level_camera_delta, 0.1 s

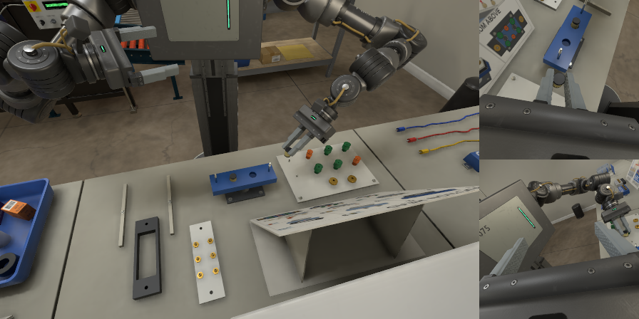R -166 220 486, 84 7 53, 50 29 -82, 110. L 146 487 451, -64 68 -36, -49 0 87, 18. Camera 1429, 0 76 64, 100 0 0

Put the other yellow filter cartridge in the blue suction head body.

R500500500 L453481479500500500482
